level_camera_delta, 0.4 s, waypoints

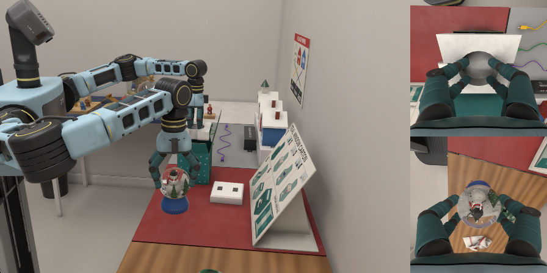R -69 404 785, 0 100 0, 99 0 13, 65, tips 19 -40 131, 19 41 131, -19 41 131, -19 -40 131. L -31 435 1317, 0 100 1, 9 -1 100, 31, tips 19 24 131, 19 -23 131, -19 -23 131, -19 23 131. Base. Camera 1466, 1 34 94, 100 -2 0

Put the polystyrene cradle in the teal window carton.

R500499500500500500485t500524495i500464492m500464492r500535491 L502539501500500500526t501511501i500485501m500479502r500518501 B500500500
